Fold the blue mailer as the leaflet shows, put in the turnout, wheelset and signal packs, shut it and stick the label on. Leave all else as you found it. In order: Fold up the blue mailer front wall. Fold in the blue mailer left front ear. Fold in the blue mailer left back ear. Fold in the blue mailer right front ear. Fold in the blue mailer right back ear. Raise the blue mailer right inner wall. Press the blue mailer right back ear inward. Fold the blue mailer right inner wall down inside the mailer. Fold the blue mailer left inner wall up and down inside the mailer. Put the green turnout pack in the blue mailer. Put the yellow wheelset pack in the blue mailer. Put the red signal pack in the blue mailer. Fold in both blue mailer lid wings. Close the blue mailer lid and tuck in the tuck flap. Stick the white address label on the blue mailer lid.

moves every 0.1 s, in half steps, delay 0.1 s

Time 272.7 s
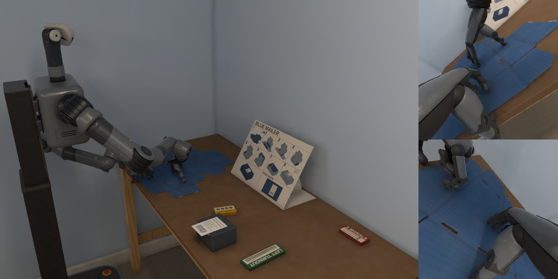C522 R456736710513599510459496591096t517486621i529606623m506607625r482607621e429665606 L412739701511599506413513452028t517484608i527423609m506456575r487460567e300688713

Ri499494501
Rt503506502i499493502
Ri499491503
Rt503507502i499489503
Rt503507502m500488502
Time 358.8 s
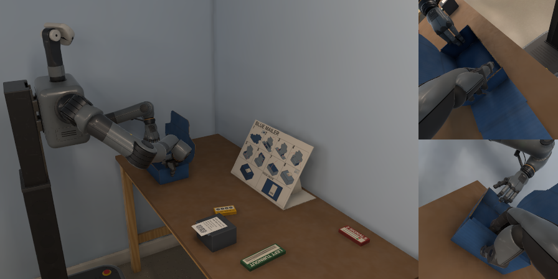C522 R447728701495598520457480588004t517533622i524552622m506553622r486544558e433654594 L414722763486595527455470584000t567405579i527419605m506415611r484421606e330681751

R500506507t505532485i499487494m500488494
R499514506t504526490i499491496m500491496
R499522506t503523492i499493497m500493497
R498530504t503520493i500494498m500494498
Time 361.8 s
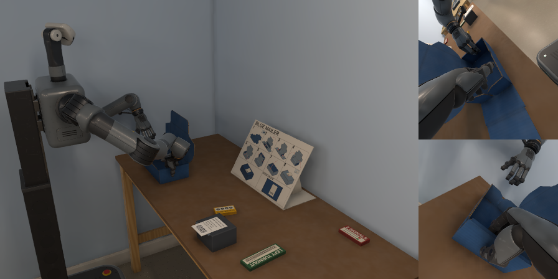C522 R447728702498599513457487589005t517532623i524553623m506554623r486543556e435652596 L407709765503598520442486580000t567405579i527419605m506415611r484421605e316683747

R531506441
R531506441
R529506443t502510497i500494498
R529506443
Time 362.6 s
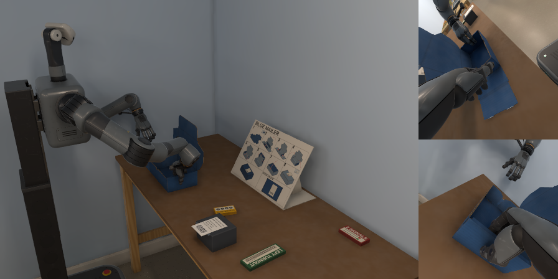C522 R460728679498599513457487589005t517533623i524554624m506554623r486543556e433648583 L407709765503598520442486580000t567405579i527419605m506415611r484421605e316683747

R529504443
R529504443
R529504443
R530504444
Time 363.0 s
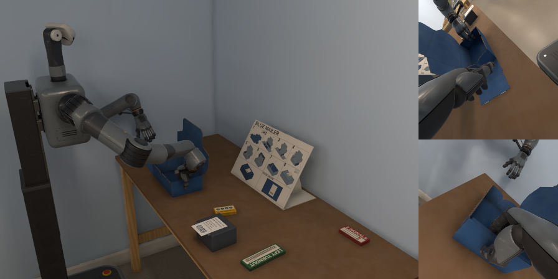C522 R466728667498599513457488589005t517532623i524554624m506554623r486543556e431646578 L407709765503598520442486580000t567405579i527419605m506415611r484421605e316683747

R530504444
R527504447e496492488
R517504467e501492494
R507504487
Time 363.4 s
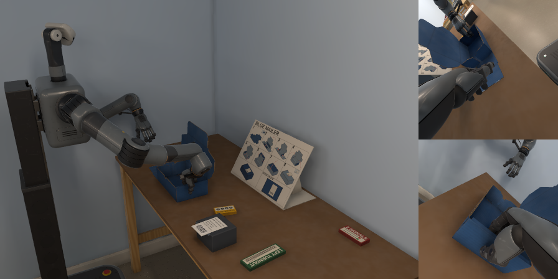C522 R472728657498599513457488590005t517532623i524554624m506554623r486543556e429645575 L407709765503598520442486580000t567405579i527419605m506415611r484421605e316683747

R502504496
hold
Lt500501500
Lt507509506i500498506m500504499r500501500
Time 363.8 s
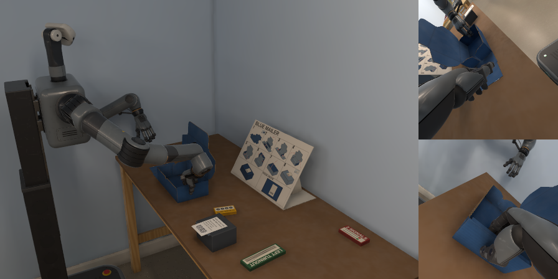C522 R472728656498599513457488589005t517533623i524554624m506554623r486543556e430644575 L407709765503598520442486580000t567405579i527419605m506415611r484421605e316683747

Lt511538524i500490515m500519493r501511497
Lt495568540i501481518m500530483r502527485
Lt458589539i502480512m500533472r503535474
Lt447574522i501488504m500523473r502526469
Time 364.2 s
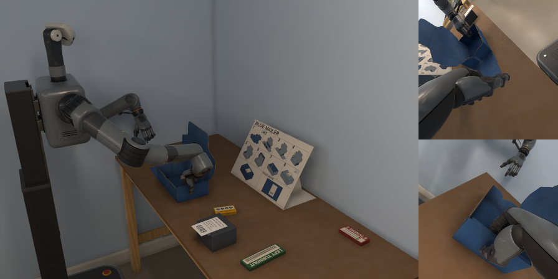C522 R472728656498599513457488589005t517533623i524554624m506554623r486543556e430644575 L407709765503598520442486580014t574451610i528403623m506439600r486440597e316683747

Lt457546504m500511482
Lt480522497
Lt488508497m500501496r500501494
Lm500501498
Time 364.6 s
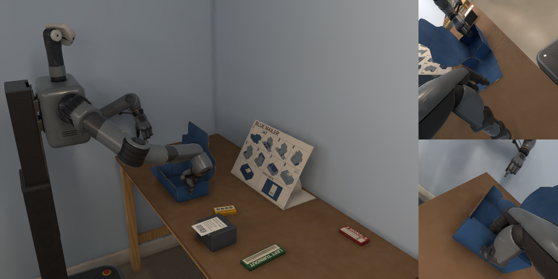C522 R472728656498599513457488589005t517533623i524554624m506554623r486543556e430644575 L407709765503598520442486580070t523511623i529395624m506455577r487459570e316683747

hold
R499504498t501507498i500495498m500496498 L503502498499498498500t498491502i500502501
R496502505500502500500t500503499i500498499m500499499 L518508484496492495500t499485502i499508501
R493500510500504500500t500499500i500501500m500501500 L536516468496484491500t500483498i499511501
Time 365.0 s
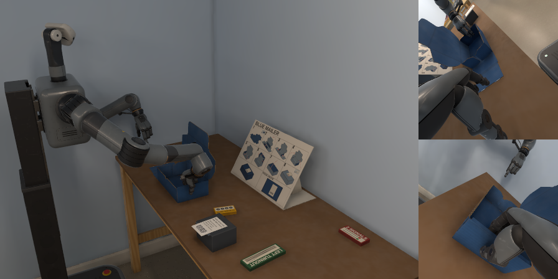C522 R472728656498599513457488590005t517532623i524554624m506554623r486543556e430644575 L408710765504598519440487579066t517508623i529396624m506456575r487460567e316683747

R491496517501504502500i500502500m500502500 L544518462493480488500t500487493i499512499e512518460
R491490517500504500500t500499500i500503500m500503500 L544518462493480488500t500488487i499511494e512518456
R494468512496504498500t500498500i500503500m500503500 L544518462495480486500t500490487i499512488
R498446504493502498500t500494500i501508501m500507501r500499502 L544520462495480486500t500496493i499512485
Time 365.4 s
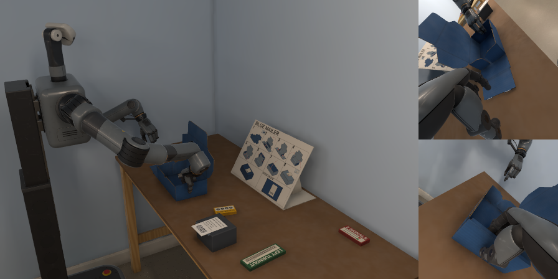C522 R470727659498599512460488591010t517530623i524556623m506557623r486543556e429644575 L417713756509598515429496570038t517489614i527413622m506456575r487460567e318686739

R500434500493500498500t500489500i501515501m500514501r500499505 L544518462493482485500t500497496i500504493
R499440506495500496500t500484501i502519501m500519502r500499505 L544518462493482485500i500503495
R488466544496504488500t500484501i502519501m500519501r500499505 L544520462495480486500t500494498i500503500m500500499r500500499
R474500581498506481500t500490500r500499505e515500519 L542520463495480486500t500500499i500501498m500500499e499506478
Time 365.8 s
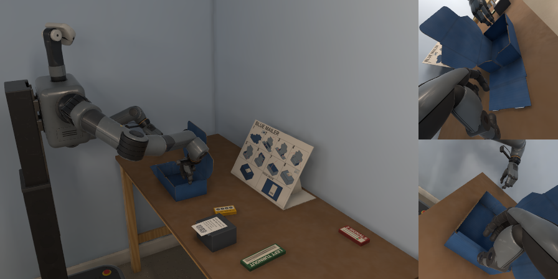C522 R470714661502600508461494592040t517517623i526573625m506573625r487542561e430636571 L427717748518598513420507559029t517485608i527422610m506456575r487460567e320689731

R468534590499504483500t500497500i501506500r500499504 L538524468495482486500i500500499m500500501e496504488
R474564575500502490500r500499503 L531532478496486491500t500502500m500500501e495502496
R485588547m500501500 L518546497498492494500e493496510
R493596520i500501500 L507560515e492496516
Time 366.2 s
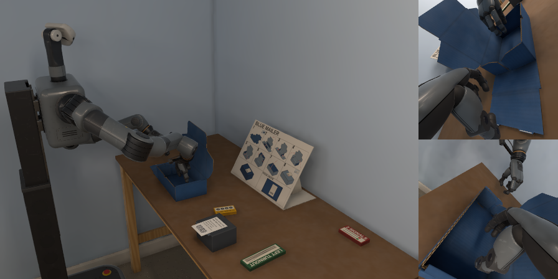C522 R464723678512599507463498593054t517511624i527582625m506582625r487540566e433641578 L435723742524597512414515549028t517484608i527423609m506456575r487460566e320690728

R495574506 L500566523
R497542502 L498562524
R500524500 L498550517
R499530496i500501500 L499536506
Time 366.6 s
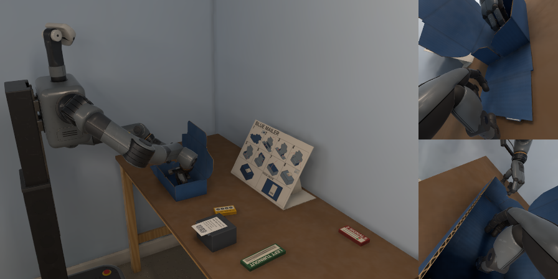C522 R464735680512599508463497593054t517511624i527581625m506582625r487540566e433649584 L435737747524596512414516548028t517484608i527423609m506456575r487460566e320689731

R501532494i500502500 L503520500
R501532494
Ri500503500 L506512501498500501500
hold
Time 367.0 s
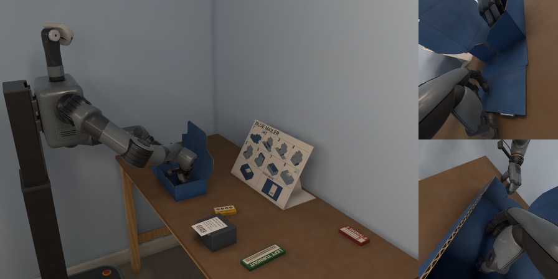C522 R464735680512599508463497593055t516510623i527581624m506582625r487540566e432650585 L435739747525596512414516548028t517484607i527423609m506456575r487460566e320689731

Ri500504501
R501530494t501501500 Lt501501501
R501528494i500504501
Ri500505501
L503512500
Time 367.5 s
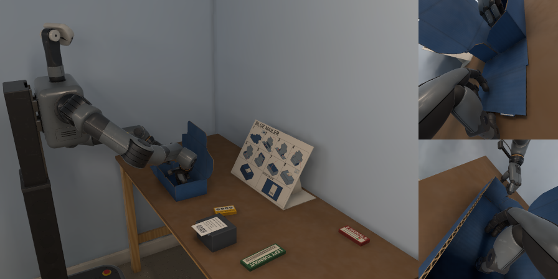C522 R464735680512599508463497593054t516511623i527581624m506582625r487540566e432650584 L435739747524596512414516548028t517484607i527423609m506456575r487460566e320689731

Lt501501501
Ri500506501
Lt502501501
L504508502497502500500
Rt501501501 L507504502497504500500
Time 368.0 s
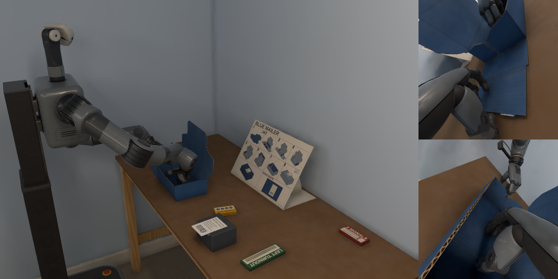C522 R464735680512599509463496593054t517511623i527581625m506582625r487540566e432650584 L435739747524596512414516548029t517485608i527423609m506456575r487460566e320689731

Ri501507501 L507504502500504500500
L504504502500502500500
Ri501507500 L504506502
R499528496t501500500
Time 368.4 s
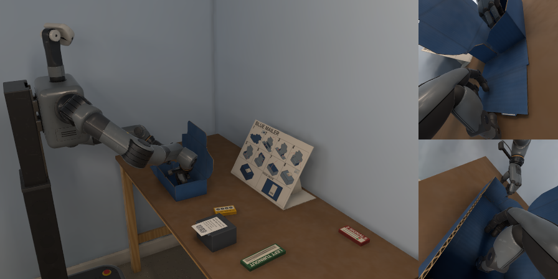C522 R464735680512599508463497593054t517512624i527581625m506582625r487540566e432649584 L435739747525596512415516550029t519485608i527423609m506456575r487460566e321689732

Ri501508500 Lt499500500
hold
Rt501499500
L508504497t499499500
L511504494
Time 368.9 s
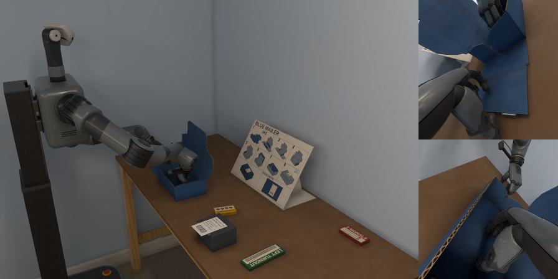C522 R464735680512599508463497593054t517512624i527582625m506582625r487540566e432649584 L435739747525596512415516550029t518485608i527423609m506456575r487460566e321689732

L511504491
Rt501499500i501508500 L511504491
L504504502
R500526497t501498500i501509500
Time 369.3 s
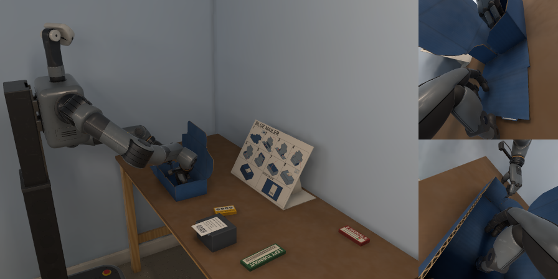C522 R464735680512599508463497593054t517511624i527581625m506582625r487540566e432649584 L436739746525596512415516550029t516485608i527423609m506456575r487460566e321689731

hold
hold
R499526498497502500500i501509500
hold
Lt501500500
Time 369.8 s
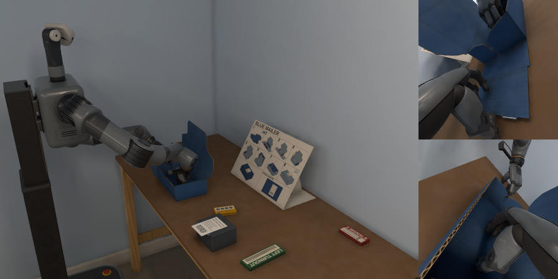C522 R464735680512599508463497593054t517511623i527581625m506582625r487540566e432649584 L436739746525596511415516550028t517484608i527423609m506456575r487460566e321689732

Ri501510500 L504504499
L504502499
L505490496t501500500
L506476495t501500500
Ri501511500 L508462491
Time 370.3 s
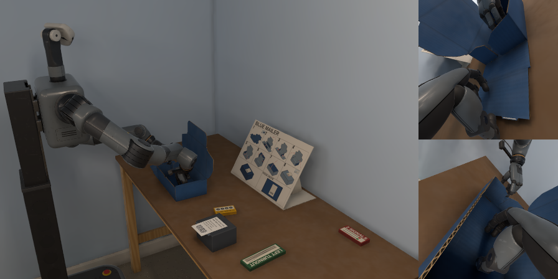C522 R464735680512599508463497593054t517511623i527581624m506582625r487540566e432649584 L436737746525596511415516550029t517485608i527423609m506456575r487460566e321689732

L512456483
Rt502498500 L518452468
L526452455
Ri501512500 L530460444t503498499
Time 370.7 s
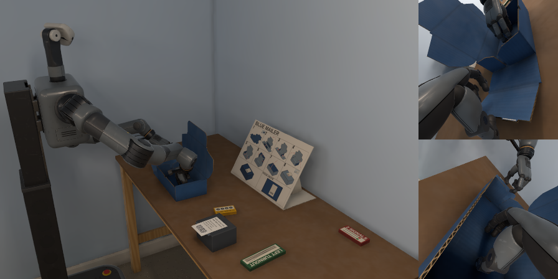C522 R464735680512599508463497593055t517511623i527581624m506582625r487540566e432649584 L438727742525596512415516550030t515486609i527423609m506456575r487460566e321689731

L534474436t504497498e522504486
R499528496 L536500432e521502494
Ri501513500 L534522439t505498499
L522528466498500501500
